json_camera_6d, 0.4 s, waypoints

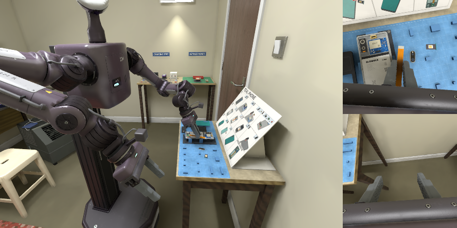R -39 196 456, 66 71 26, -10 42 -90, 68. L 143 110 879, 47 86 20, -35 39 -85, 11. Base. Camera 535, -2 -91 -42
{"right": {"position": [-0.039, 0.196, 0.456], "rotation": [0.749, -0.565, -0.346, -0.102, 0.418, -0.903], "gripper": 0.068}, "left": {"position": [0.143, 0.110, 0.879], "rotation": [0.810, -0.328, -0.487, -0.352, 0.392, -0.850], "gripper": 0.011}, "base": [0.000, 0.000, 0.000]}

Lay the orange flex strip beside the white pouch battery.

{"right": {"position": [-0.040, 0.197, 0.456], "rotation": [0.749, -0.565, -0.347, -0.102, 0.418, -0.903], "gripper": 0.068}, "left": {"position": [0.147, 0.098, 0.910], "rotation": [0.856, -0.410, -0.315, -0.134, 0.413, -0.901], "gripper": 0.009}, "base": [0.000, 0.000, 0.000]}
